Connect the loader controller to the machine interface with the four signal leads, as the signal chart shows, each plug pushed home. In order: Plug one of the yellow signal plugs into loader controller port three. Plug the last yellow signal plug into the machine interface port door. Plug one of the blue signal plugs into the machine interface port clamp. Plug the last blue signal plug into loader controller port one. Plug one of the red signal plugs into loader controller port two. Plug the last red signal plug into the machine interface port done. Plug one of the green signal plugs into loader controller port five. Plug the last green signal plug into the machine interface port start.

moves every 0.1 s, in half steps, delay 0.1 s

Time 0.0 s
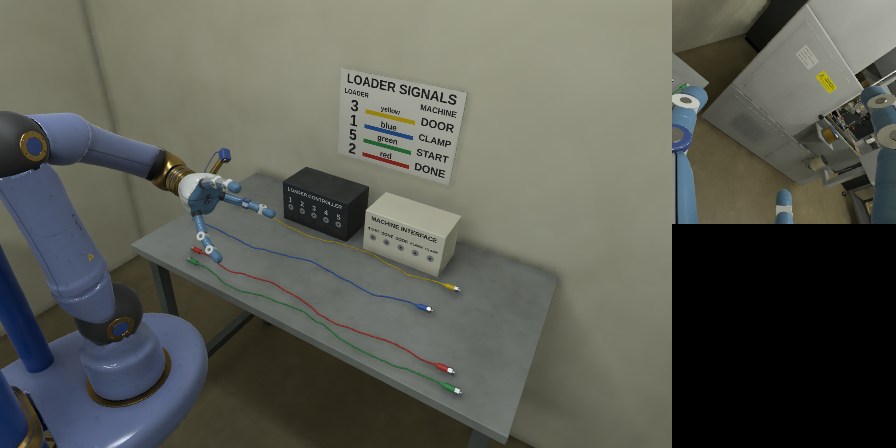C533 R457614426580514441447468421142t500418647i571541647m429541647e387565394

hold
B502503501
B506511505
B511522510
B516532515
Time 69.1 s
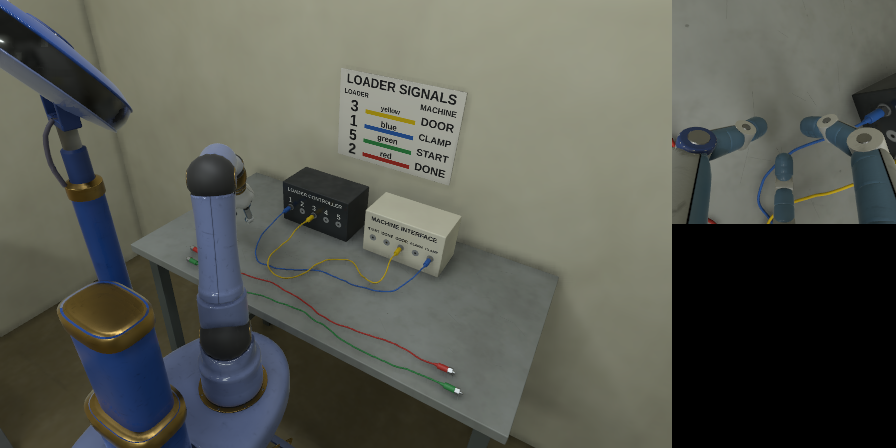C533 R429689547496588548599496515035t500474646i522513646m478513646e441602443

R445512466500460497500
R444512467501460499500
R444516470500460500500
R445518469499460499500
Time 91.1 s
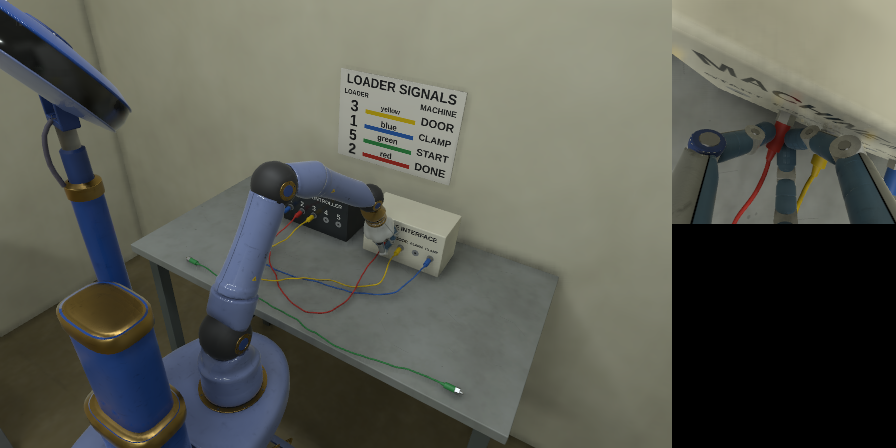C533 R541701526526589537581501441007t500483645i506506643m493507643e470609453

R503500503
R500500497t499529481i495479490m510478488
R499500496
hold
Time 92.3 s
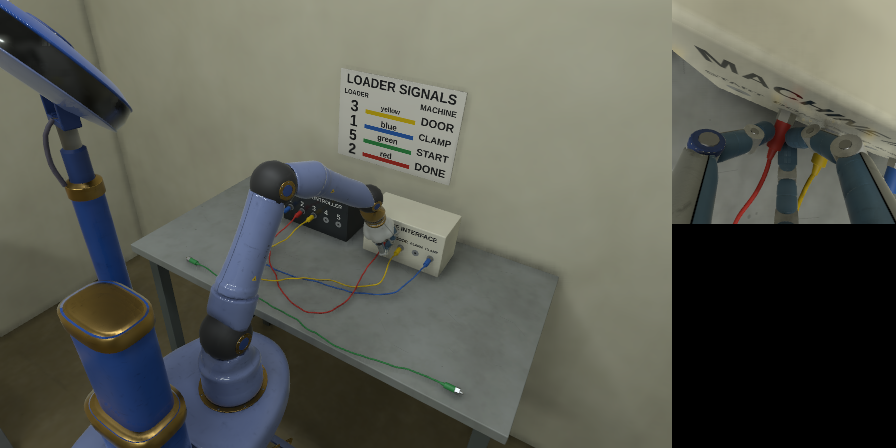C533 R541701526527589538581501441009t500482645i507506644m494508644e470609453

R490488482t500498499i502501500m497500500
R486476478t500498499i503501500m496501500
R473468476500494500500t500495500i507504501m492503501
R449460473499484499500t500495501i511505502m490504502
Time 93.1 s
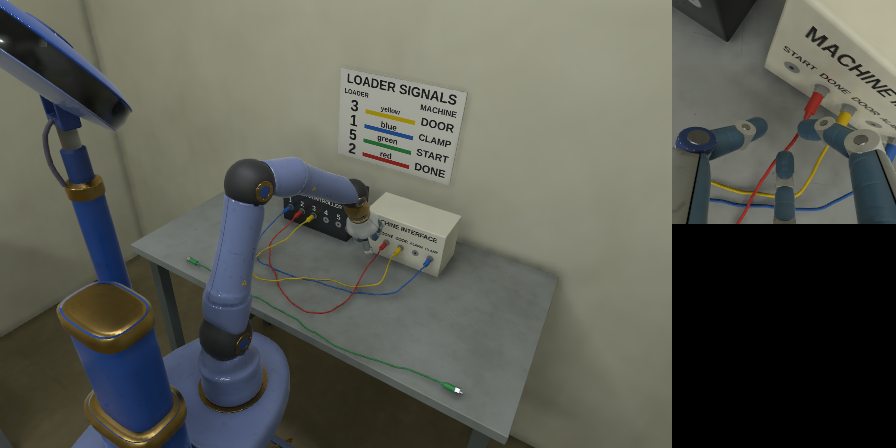C533 R525691518522588542589499455032t500474646i520512646m480512646e459602438

R389490489500462500500
R390494494499462499500
R388498495499462499500
R388500495500462500500
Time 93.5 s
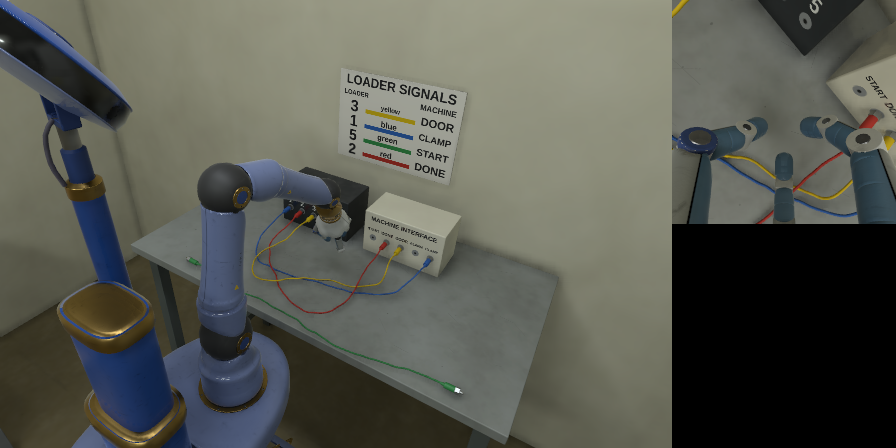C533 R502689516512588547598498480035t500475646i522513647m478513646e450599427

R388500495500462500500
R388502498500462500500
R388504498501462499500
R388506498501462499500
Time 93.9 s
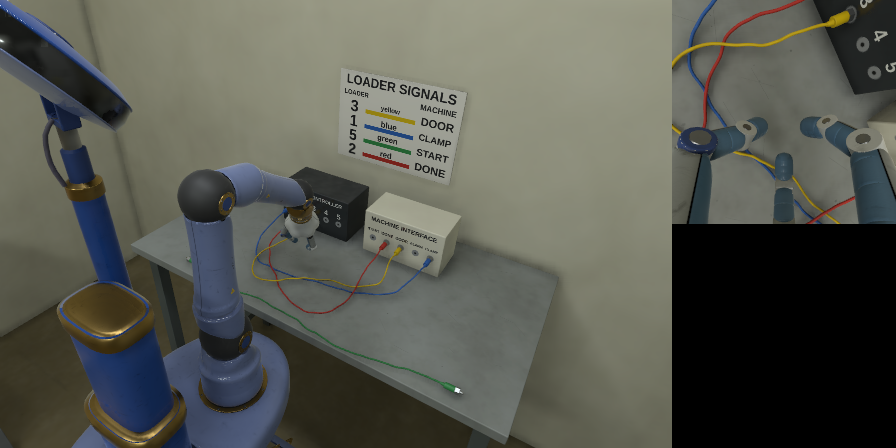C533 R478689515500587549600496507035t500475646i522513647m478513646e444598419

R387506499500462500500
R388508501500462500500
R388510501500462500500
R388512501499462499500
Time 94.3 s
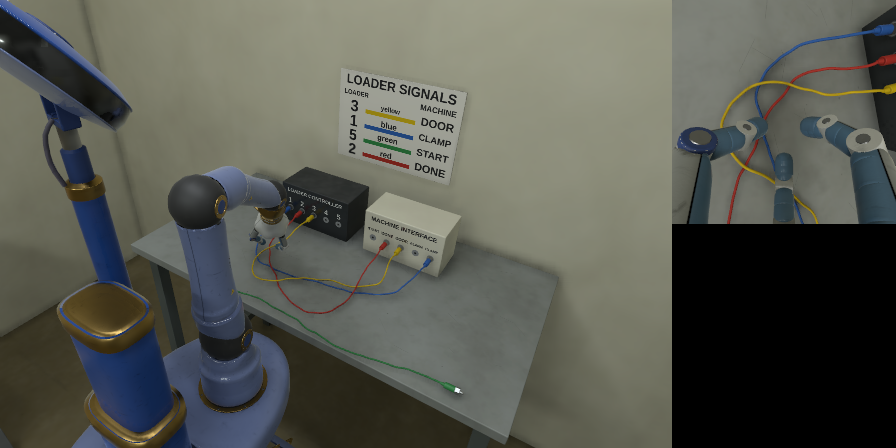C533 R455690515489587548594494533035t500475646i522513647m478513646e442598415

R388514501499462499500
R389516502501462499500
R388518504501462499500
R389522505500462500500
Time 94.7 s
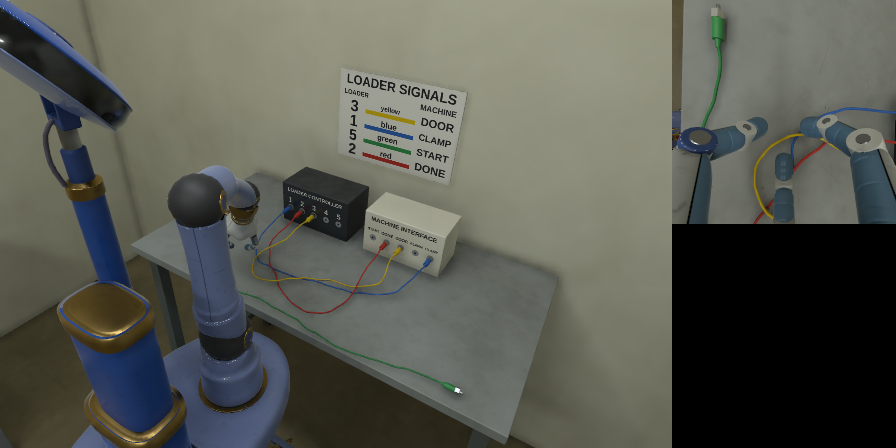C533 R431693515479588543582492556035t500475646i522513647m478513646e442598417

R389526505500462500500
R392532505500462500500
R403538506500466500500
R423544510501472501500
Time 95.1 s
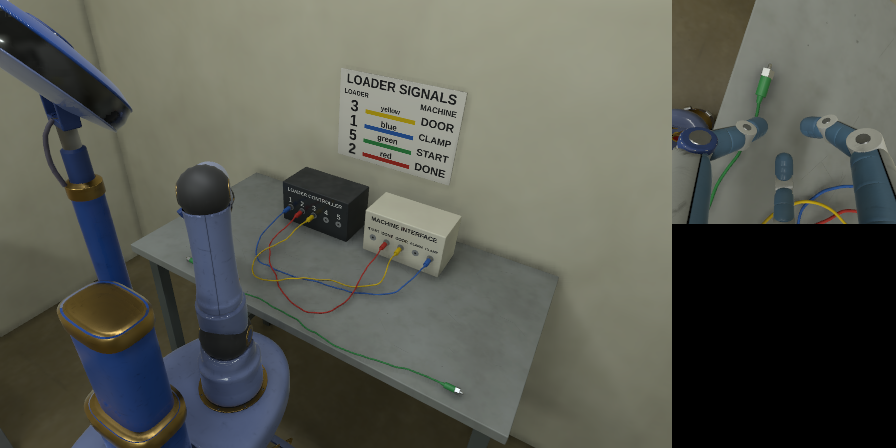C533 R409699516469588536564491576035t500475646i522513647m478513646e443599427

R450538507501480501500
R474520504
hold
hold
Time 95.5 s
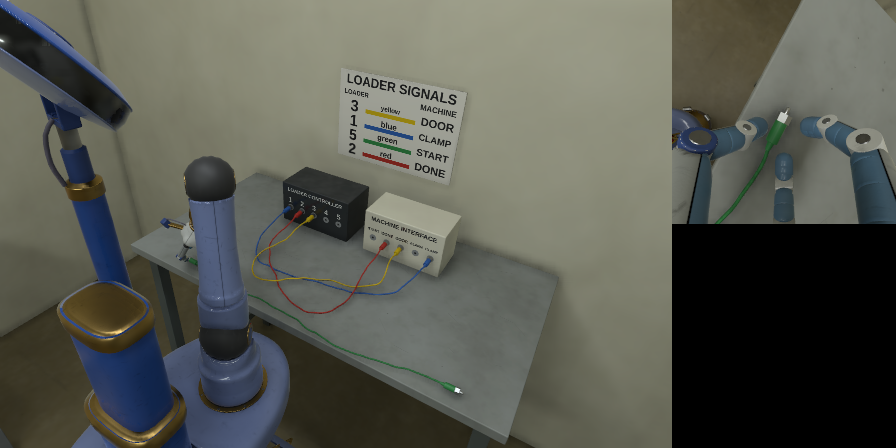C533 R397706517465588531553491585035t500475646i522513647m478513646e442600437

hold
R505510506509498495500
R508520512517498492500
R506526510520498493500
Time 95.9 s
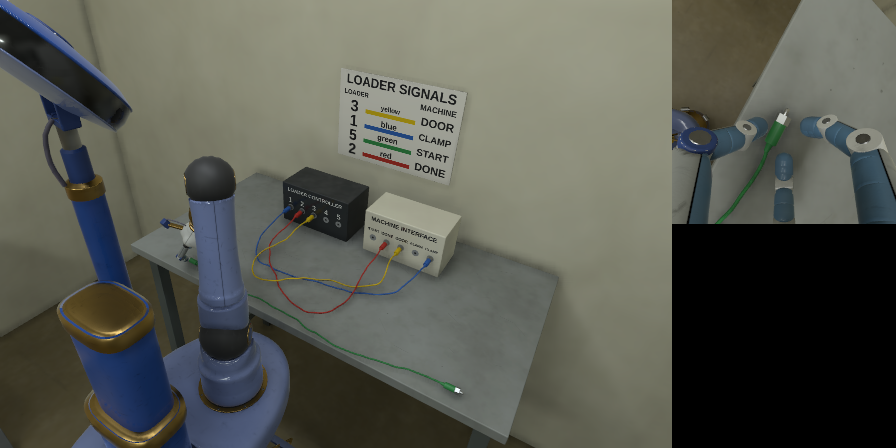C533 R398707518465588533552489585035t500475646i522513647m478513646e442600437

R504526504517498492500
R501520501515498492500
R500514500512498495500t500502500i497498500m502499500
R500508497t500504500i495497500m504498500
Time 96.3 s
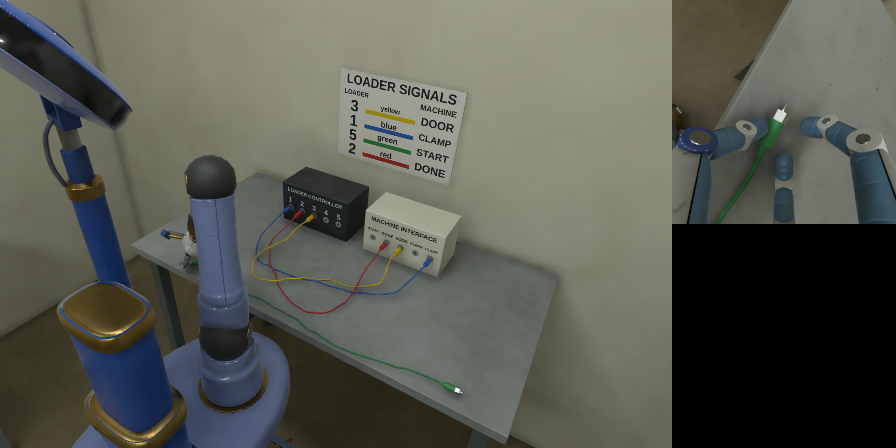C533 R399712520470585543549475583035t500475646i522513647m478513646e442601439

R501508499t500504501
Rt500503501i495497500m504497500
R500508500494500503500t500503501i495497500m504497500
R501508504485500508500t500503501i495497500
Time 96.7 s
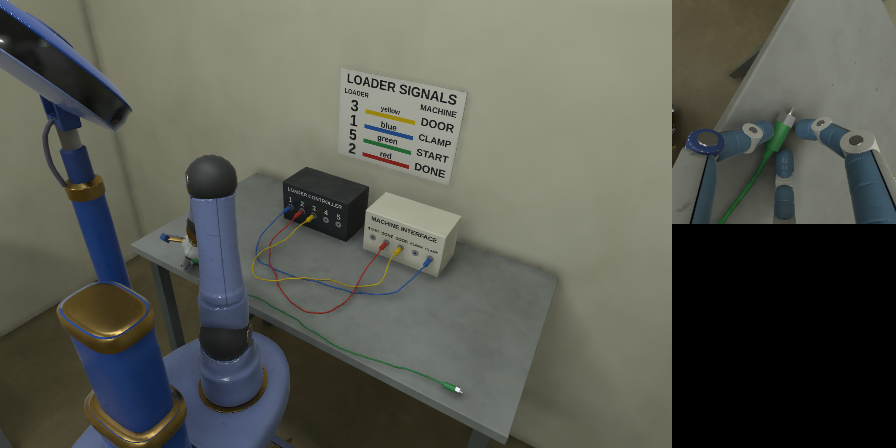C533 R399713519470584545549473583024t500481646i517510647m482511646e442601440

R503510506477500513500t500500501i499499499m503497500
R504512507471500515500t500503499i493495496m504496498
R503512506469500517500t500513493i480488487m515488490
R501512504469500517500t500523486i471482478m523482482
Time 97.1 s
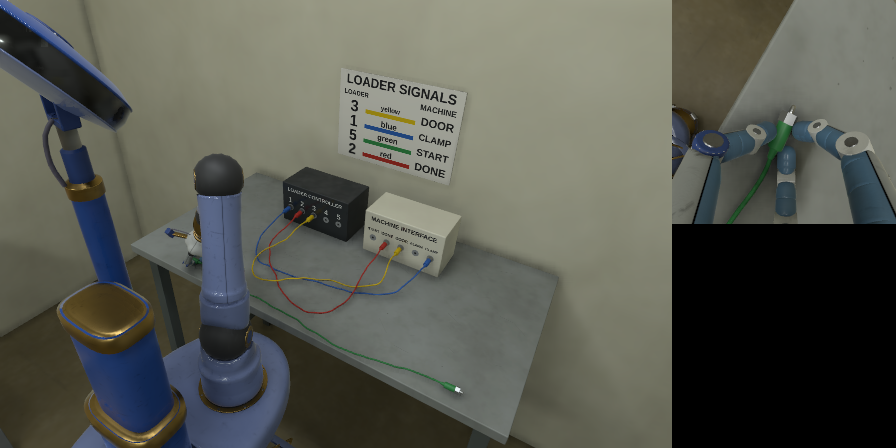C533 R399713520463587533551489585016t500483646i514509646m488510645e445602444

R501512504471500515500t500525484i475482479m523480480
R500510503482500510500t500525484i483481483m519480483
Rt500524485m517480484
Ri484480484m516480485
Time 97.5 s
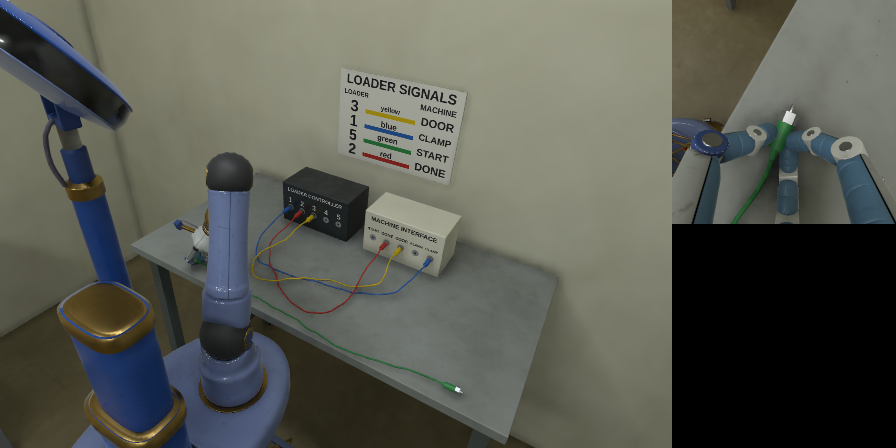C533 R399714520454587518551509586007t500484645i505508643m494509642e448604451

R497506500497498500500
R497496500
R499482499i485480484m515479485
R499462499t500523486i488481487m513481487
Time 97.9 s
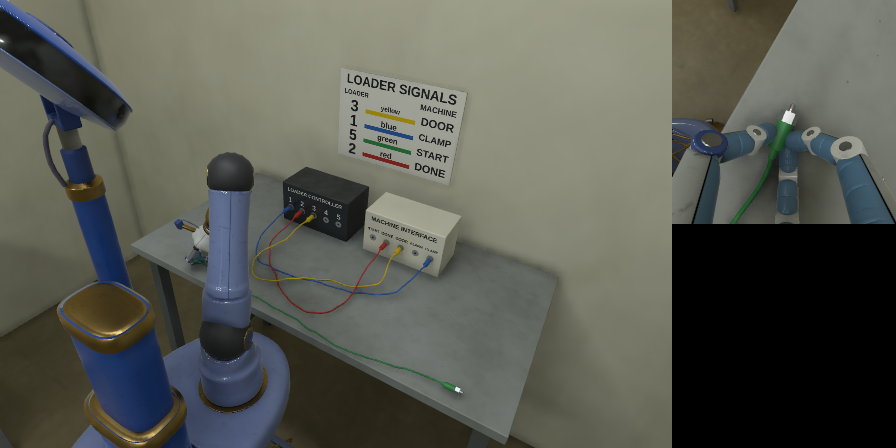C533 R399714520454587517550510586007t500484645i504508643m493509642e448605452

R500454500t500518490i496484493m506484493
R500468500
R500488500t500522488i497484494m506484493
Rt500524486
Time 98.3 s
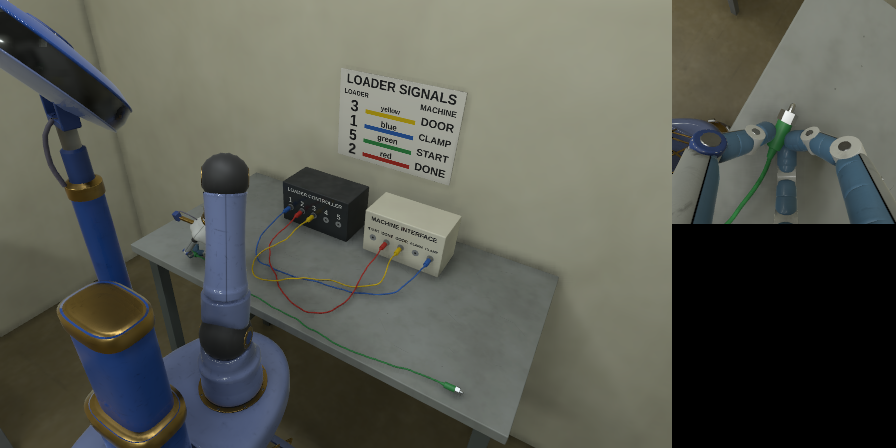C533 R399706520454587517550510586008t500483645i505507643m492508643e447603447

Ri498484495m506484493
R506496500500502500500
R528482504500516500500i499483495m505483493
R552466507501528499500
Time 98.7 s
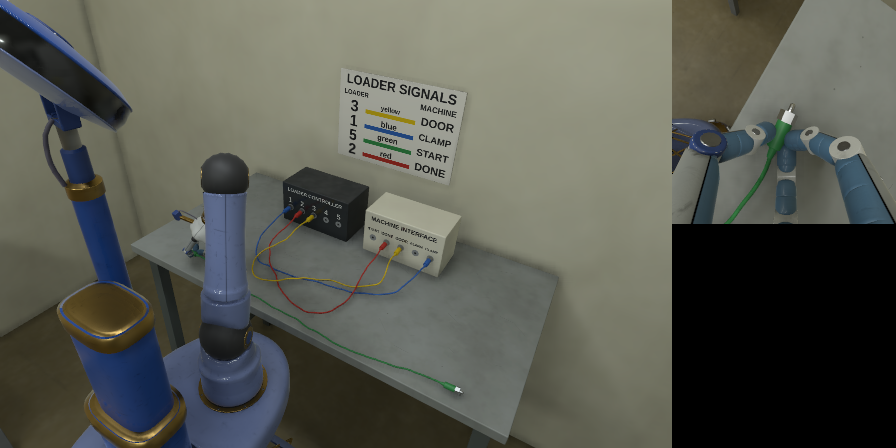C533 R399706520454587517551510586008t500483645i505507643m492508643e447603446

R569464511500536497500
R579470513500540497500t500525485i499482493m506482491
R584476513500540497500t500527483i496481491m509480489
R584478510500540497500t500528481i494479488m512479486
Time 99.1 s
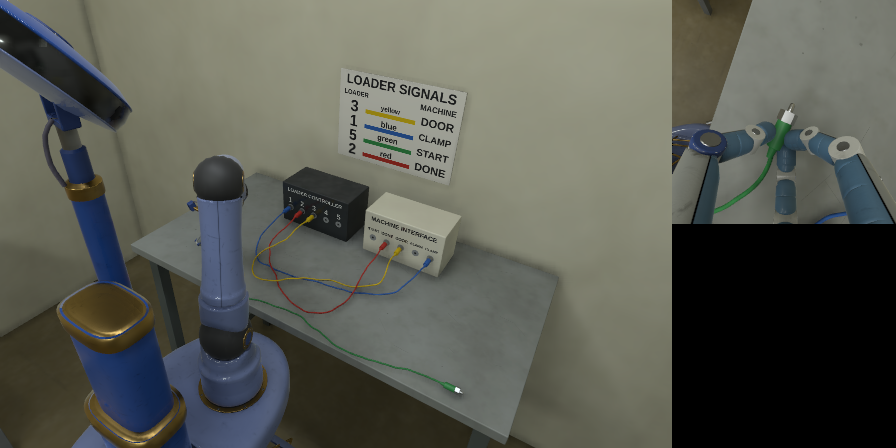C533 R413700523460587528570509571008t500483645i505506644m492507643e446600437

R586482512500540497500t500528482i493478488m513478486
R587486513500540497500
R586490515499540496500i494478489m512478486
R586492515499542496500
